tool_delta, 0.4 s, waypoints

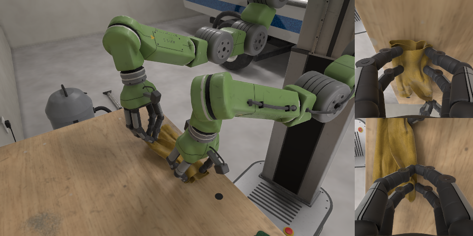R -86 422 523, 16 97 -17, -74 0 -67, 0, tips 18 -2 147, 18 7 148, -18 7 148, -18 -8 148. L 19 462 442, -16 95 26, -86 0 -52, 35, tips 18 25 146, 18 -26 147, -18 -25 147, -18 25 147. Camera 1364, -1 58 82, 100 3 0

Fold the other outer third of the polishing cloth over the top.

R495518518493503526500t500531479i500455464m500454464r500546464 L500500500500500500501i500500500m500500500r500500500
